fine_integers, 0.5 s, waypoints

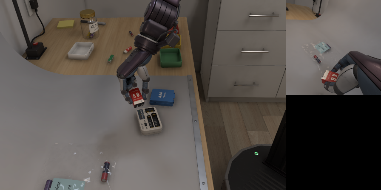R 579 -286 137, 7 30 -95, 93 -36 -5, 12, tips 13 22 104, 12 56 105, 5 38 53, -9 36 47, -18 35 43. Camera 893 115 547, -50 -60 -62, -75 66 -4
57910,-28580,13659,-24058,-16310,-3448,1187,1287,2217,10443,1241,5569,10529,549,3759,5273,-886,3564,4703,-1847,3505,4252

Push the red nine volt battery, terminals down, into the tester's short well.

53313,-30855,9544,-27006,-17261,5193,0,1464,3728,10032,1468,4120,10111,548,3761,5266,-903,3580,4693,-1812,3507,4237
